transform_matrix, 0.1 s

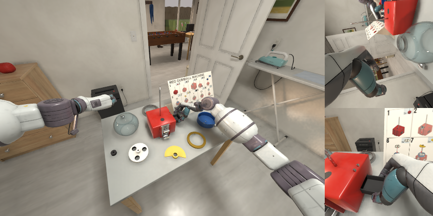R 786 -111 797, -22 53 -82, 94 35 -3, 33, tips 21 22 153, 21 95 154, 9 56 79. L 719 326 1004, 84 32 -44, -37 93 -2, 34, tips 21 -21 153, 22 -95 155, 9 -54 93. Base. Head 0 41. Camera 227 0 1378, 75 0 -66, 0 -100 0
right matrix: -0.268 0.938 -0.221 0.786 0.772 0.347 0.533 -0.111 0.577 -0.028 -0.816 0.797; gripper: 0.033; thumb: 0.021 0.022 0.153; index: 0.021 0.095 0.154; middle: 0.009 0.056 0.079
left matrix: -0.403 -0.367 0.839 0.719 -0.177 0.930 0.322 0.326 -0.898 -0.019 -0.439 1.004; gripper: 0.034; thumb: 0.021 -0.021 0.153; index: 0.022 -0.095 0.155; middle: 0.009 -0.054 0.093
base: 0.000 0.000 0.000
head: 0.002 0.722

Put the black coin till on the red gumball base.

right matrix: -0.268 0.938 -0.221 0.783 0.771 0.347 0.534 -0.103 0.577 -0.028 -0.816 0.797; gripper: 0.018; thumb: 0.022 0.043 0.149; index: 0.024 0.074 0.151; middle: 0.009 0.056 0.078
left thumb: 0.022 -0.021 0.153; index: 0.021 -0.095 0.155
head: 0.003 0.722
